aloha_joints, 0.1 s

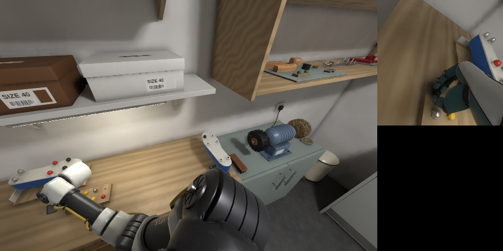R joints 31 -8 81 5 -76 -21, 594 -128 915, 0 0 -100, 92 39 0, 10, tips 15 35 124, 24 60 125, 6 59 125, -10 40 64, -21 39 58. Torso joints 417. Base. Camera 28 -83 1535, 31 -74 -59, -92 -39 1
[0.535, -0.148, 1.409, 0.094, -1.334, -0.361, 0.10, 0.015, 0.035, 0.124, 0.024, 0.060, 0.125, 0.006, 0.059, 0.125, -0.010, 0.040, 0.064, -0.021, 0.039, 0.058, 0.417, 0.000, 0.000, 0.000]

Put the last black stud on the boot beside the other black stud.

[0.538, -0.148, 1.412, 0.094, -1.338, -0.360, 0.00, 0.016, 0.047, 0.121, 0.023, 0.053, 0.124, 0.006, 0.055, 0.123, -0.010, 0.040, 0.061, -0.020, 0.040, 0.055, 0.417, 0.000, 0.000, 0.000]
